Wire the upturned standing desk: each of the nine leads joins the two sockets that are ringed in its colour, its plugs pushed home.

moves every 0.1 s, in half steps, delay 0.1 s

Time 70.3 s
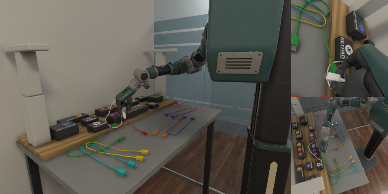C515 R469580477494599514411501454004t516534625i515562626m507544564r490542557l479541552e567520514

R463490487523536509500
R461488485524536507500t501510497i502490497r500501499
R460488487524534504500t501512496i502488496m500500499
R460488487524534504500t501513496i502487496l500501499
R461490485525534503500t501511496i502489496
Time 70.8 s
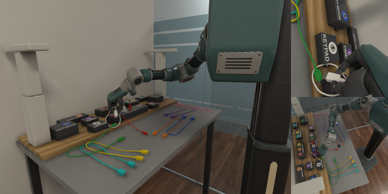C515 R458577475496593537401500487004t516535624i516561625m507545564r490543557l478541552e555531507

R461490485524534500500t501513496i502487496r500500499
R461490485524534500500t501515495i502486495
R461490485524534497500t501516495i502484495
R461490485525534495500t501514496i502487496
R459490486523534494500t501509498i501491498
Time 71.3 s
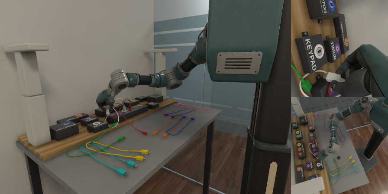C515 R448574473511583554402500519003t516535624i515561625m507545563r490543556l478542551e536538493

R459490486523534494500t501510497i502489497
R460490487522534493500t501509497i502491497
R460490487523534492500t500507498i501492498
R462492488521532490500r500500501e424464423
R464496489518530491500t501509497i501491497e430460422
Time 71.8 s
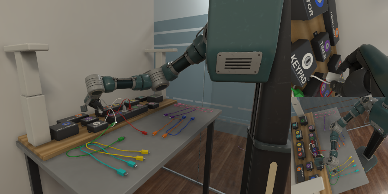C515 R437572471535570563412500548004t516534625i515562626m507545563r490543556l478542551e515536474

R473512493513524492500t501511497i502489497
R485532494509516494500t501512496i502488496r500500499
R494540498t501514495i502486495
R498538499503502499500t501512496i502488496
R503524499t500507498i501493498
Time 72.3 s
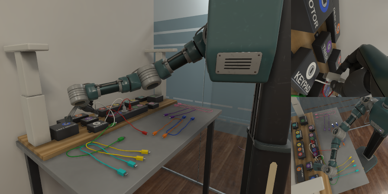C515 R432577470548562562421500562003t516535624i515561625m507545563r490543556l478542551e504531457

hold
Rm500500501r500500501l500499501
hold
R502500497499498502500
R500508490501492503500
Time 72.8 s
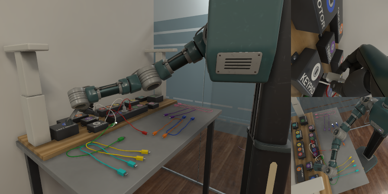C515 R432579470548562562421500562004t516534624i515562626m507545564r490543557l478541552e504532455

R497516486501488506500
R496516488
R501512496501496503500
R503510499500494500500
R505508503500492500500
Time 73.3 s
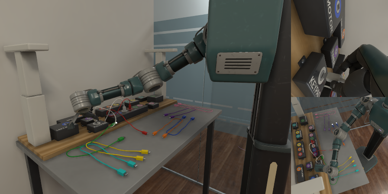C515 R431583468542563565417497556004t516534624i515562626m507545564r490543557l478541552e505534456

R504504505500502500500
R501502506500512500500
R501502503500504500500
R503504502500490500500
R503504502500496500500t502508498i501491498
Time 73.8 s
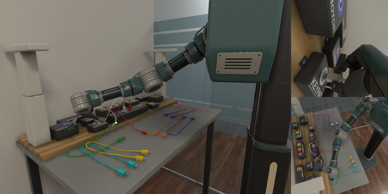C515 R431584470543563565418498557004t515535624i515562626m507545564r490543557l478541552e505534456

R503504499500510500500t503509498i502489497
R502504494500508500500t503511497i502488496m500500499
R505506493500498500500t503513496i502487495r499500499l501501499
R507506497t503514495i502485495
R506504499500498500500t504516495i503484495
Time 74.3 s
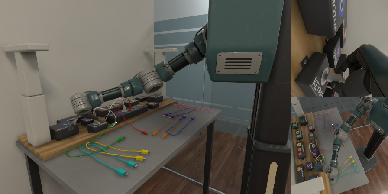C515 R431585469543563565418497557003t515535624i515562625m507545563r490543556l478542551e506535455

R504504498
hold
hold
hold
R503504499500510500500i502482494
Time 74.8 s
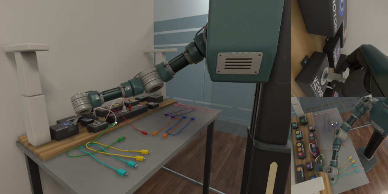C515 R431585469543563565418497557003t515536624i516562626m507545563r489543556l478542551e506535456

R503504499500516500500e478480468
R503504499500504500500t504516494
R507506500500488500500e508502530
R509506501500494500500
R504506501498510499500
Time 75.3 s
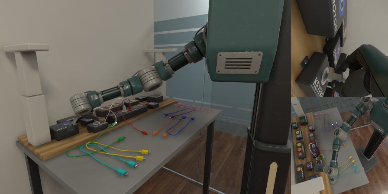C515 R432585470543563565418497558003t516536624i515562626m507545563r489543556l478542551e505533455

R502506497498508499500
R505508496501498498500
hold
hold
R507506500498500499500
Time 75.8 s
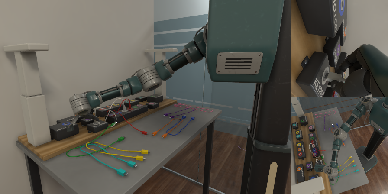C515 R432585469545562564420497560002t516536624i515562626m507545563r489543556l478542551e504533454

hold
hold
R508510498t504519493i504478491
R511514498498498499500t505530486i506468484m500500501l500500501
R513518499498494499500t506534483i508464481
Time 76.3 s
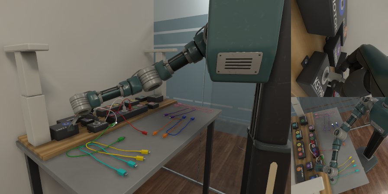C515 R432585469545563564420497560002t516536624i515562625m507545563r489543556l478542551e504533455

R514520497498492499500m500501500
R514522497498502499500
R511522498499514497500l500500499
R511522498498510496500t504534482
R512522496498498496500
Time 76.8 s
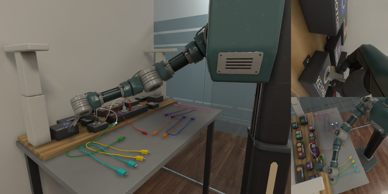C515 R432586469545563564421495561002t516537624i515562625m507545563r489543556l478542551e505533454

R512520496
R512520496497498498500
R514520500
R517520504
R513520502
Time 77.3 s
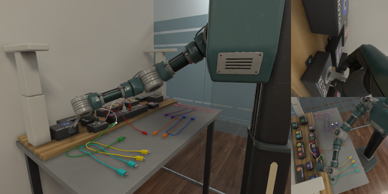C515 R432587469543563565419495559001t514539623i515564626m507545563r489543556l477542551e505534455

R511520495
R511518495
R513518499
R512518501
hold
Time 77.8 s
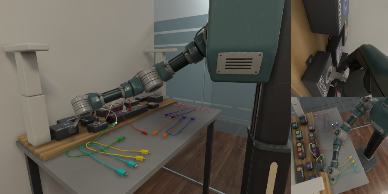C515 R433587469543563565419495559001t514539623i515565626m507545563r489543556l477542551e505534455

R512518501
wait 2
R513520502498496496500t506532483i508461480r500501500
R513520502498494496500
R513522502498502496500
R513522502498514496500
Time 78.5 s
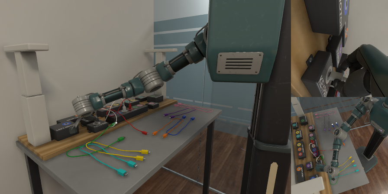C515 R433587469542563566418495556000t513540622i515565626m507545563r489543556l478542551e506535456

R511516498497510498500
R514514497497498498500
R514514497
R512514496498498496500
R513516499
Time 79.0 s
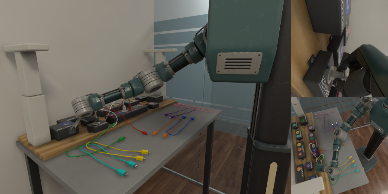C515 R433588469543563564419495559000t512542622i515567626m507545563r489543556l478542551e506535455

R515516503
R514516500
R511516498
hold
R513516499
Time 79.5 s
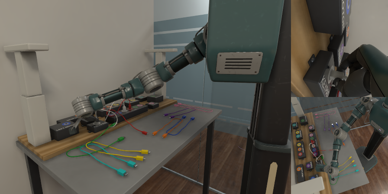C515 R433588469543563565419496558000t512542622i515567626m507545563r489543556l478542551e506535455

R512516501
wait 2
R509512501t504516494i504477493
R507508500t499500500i500499500
R506504499t500499500i500501500
R502496497t500499500i500501500
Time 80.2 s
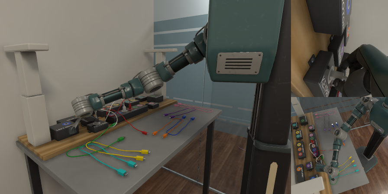C515 R433588469544563564419497558001t511541622i514569626m507545563r489543556l478542551e506535455

R497482493t501498500i500501500
R493466485t500498500i500502500
R487444476t501489501i500503499m500499504r500498503l501499503
R486428471499500502500t502489501i501501499m500498507r500499503
R503436485495500504500t502491501i500499499m499498507r500498506l501498505e493478527
